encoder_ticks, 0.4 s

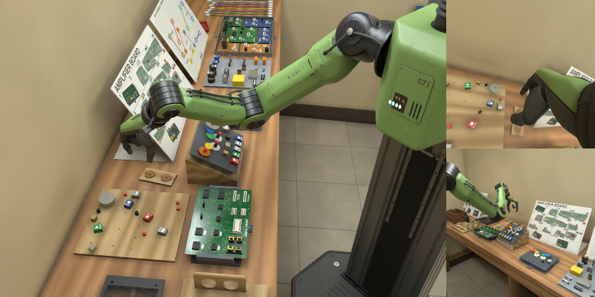R joints 29 35 96 -108 56, 530 -457 173, 0 0 -100, 35 -94 0, 32, tips 15 14 124, 15 80 125, 6 43 74, -10 40 66. Torso joints 714. Base. Camera 869 350 894, -46 -61 -64, -79 62 -2
2382,2447,3140,818,2691,32,15,14,124,15,80,125,6,43,74,-10,40,66,714,0,0,2048

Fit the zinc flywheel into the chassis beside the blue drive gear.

2478,2426,2941,976,2574,32,15,14,124,14,80,125,6,44,75,-10,40,66,714,0,0,2048
